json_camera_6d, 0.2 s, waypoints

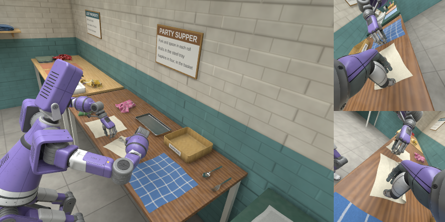R -239 260 1336, -9 87 49, -62 -43 65, 26, tips 15 26 124, 21 67 125, 4 67 125, -13 68 121. L -415 177 1465, -4 89 45, -85 -27 46, 27, tips 15 -26 124, 21 -67 125, 4 -68 126, -12 -67 122. Base. Camera 937, 7 -88 -46
{"right": {"position": [-0.239, 0.260, 1.336], "rotation": [-0.776, 0.246, -0.581, -0.624, -0.432, 0.651], "gripper": 0.026, "thumb": [0.015, 0.026, 0.124], "index": [0.021, 0.067, 0.125], "middle": [0.004, 0.067, 0.125], "ring": [-0.013, 0.068, 0.121]}, "left": {"position": [-0.415, 0.177, 1.465], "rotation": [-0.528, 0.367, -0.766, -0.848, -0.266, 0.458], "gripper": 0.027, "thumb": [0.015, -0.026, 0.124], "index": [0.021, -0.067, 0.125], "middle": [0.004, -0.068, 0.126], "ring": [-0.012, -0.067, 0.122]}, "base": [0.000, 0.000, 0.000]}

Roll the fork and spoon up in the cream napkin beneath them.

{"right": {"position": [-0.246, 0.269, 1.336], "rotation": [-0.746, 0.265, -0.611, -0.659, -0.420, 0.624], "gripper": 0.026, "thumb": [0.015, 0.026, 0.124], "index": [0.021, 0.067, 0.125], "middle": [0.004, 0.067, 0.125], "ring": [-0.013, 0.068, 0.121]}, "left": {"position": [-0.418, 0.191, 1.456], "rotation": [-0.507, 0.373, -0.777, -0.861, -0.257, 0.438], "gripper": 0.026, "thumb": [0.015, -0.026, 0.125], "index": [0.021, -0.068, 0.126], "middle": [0.004, -0.067, 0.126], "ring": [-0.012, -0.068, 0.122]}, "base": [0.000, 0.000, 0.000]}
